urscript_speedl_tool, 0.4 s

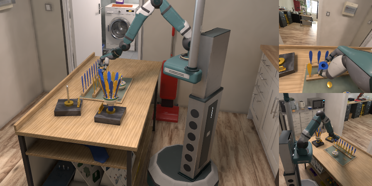R -244 688 1723, -32 86 -40, -77 1 64, 14, tips 15 28 125, 15 69 125, 7 45 62. Base. Camera 882, 1 45 90, 100 -3 0

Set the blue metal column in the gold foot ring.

speedl(in_tool([0.219, -0.008, 0.069, 0.15, -0.01, -0.25]), a=5)
rq_move(254)
set_thumb([0.000, 0.000, 0.000])
set_index([0.000, 0.000, 0.000])
set_middle([0.000, 0.000, 0.000])
set_base([0.000, 0.000, 0.000])
